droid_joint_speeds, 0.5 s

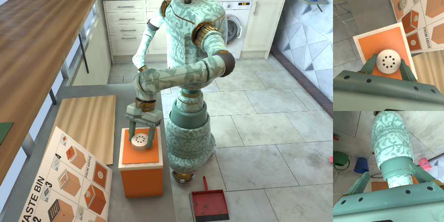R joints 11 60 -58 97 -104 63 -127, 188 -255 689, -33 56 -77, -87 -50 1, 110. L joints 121 73 -116 73 -123 90 17, 514 614 1073, 26 24 -94, 68 -73 0, 60. Torso joints 344. Base. Camera 637 1173 1672, -28 -72 -64, -93 36 1

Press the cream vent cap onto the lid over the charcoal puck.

[0.00, 0.00, 0.00, -0.01, 0.00, 0.00, -0.01, 0.00, 0.05, 0.00, 0.01, 0.02, -0.04, 0.06, -0.02, 0.54, 0.001, 0.000, 0.000, 0.000]
